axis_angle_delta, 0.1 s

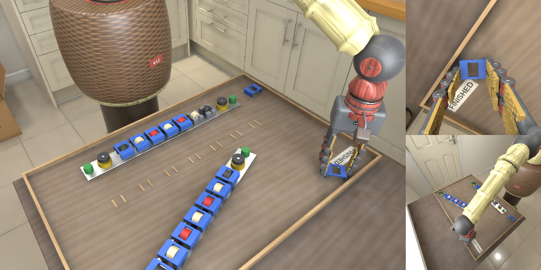R 855 -56 35, -1 0 -100, -90 -43 1, 44. Base. Camera 940 -641 599, -48 57 -67, 78 63 -2

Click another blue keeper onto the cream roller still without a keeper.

position: 0.0 0.0 0.3; rotation: -0.25 -0.94 0.23 0.1; gripper: 3.5
base: 0.0 0.0 0.0
